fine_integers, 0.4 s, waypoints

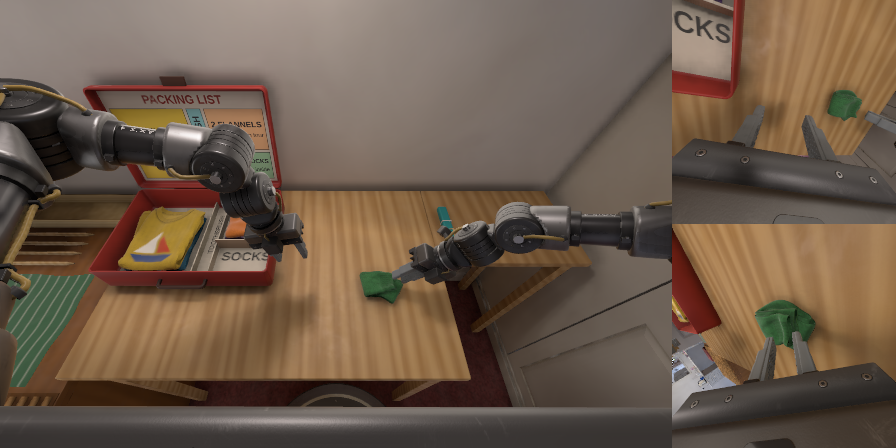R 442 -168 66, 4 61 -79, -4 -79 -61, 24. L 455 107 155, 3 -22 -98, 1 -98 22, 53. Base. Head 0 52. Camera 125 0 691, 62 0 -79, 0 -100 0
44236,-16827,6644,-24785,679,-285,2419,45459,10692,15496,29192,197,361,5348,0,0,0,21,9063

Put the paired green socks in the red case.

44405,-19203,8745,-25222,632,-290,3021,44797,7409,14652,29174,315,265,5348,1,-1,-1,23,9063
